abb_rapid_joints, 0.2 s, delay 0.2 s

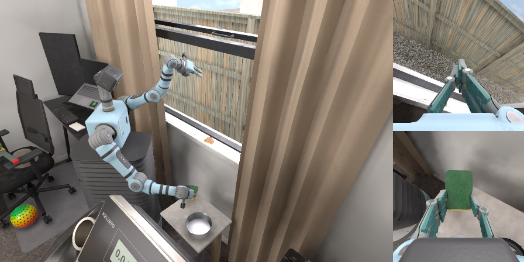R joints 32 11 55 51 -82 -86, 490 -152 638, 17 64 -75, 97 -25 1, 49. L joints 111 -21 48 -50 -112 -125, 533 181 1306, 65 60 -47, 76 -47 45, 0. Torso joints 210. Camera 547 -1195 1758, -2 85 -53, 100 2 1
T_ROB_R: MoveAbsJ [31.7,11.2,55.2,51.0,-82.4,-85.8], vmax, fine, tool0;
T_ROB_R: g_MoveTo 49.2;
T_ROB_L: MoveAbsJ [111.4,-20.9,48.1,-50.4,-112.0,-124.5], vmax, fine, tool0;
T_ROB_L: g_MoveTo 0.0;
Set_torso [209.9];

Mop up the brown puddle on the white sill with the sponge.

T_ROB_R: MoveAbsJ [36.6,7.2,66.0,49.6,-95.1,-75.8], vmax, fine, tool0;
T_ROB_R: g_MoveTo 48.2;
T_ROB_L: MoveAbsJ [111.3,-20.9,48.4,-50.4,-112.0,-124.7], vmax, fine, tool0;
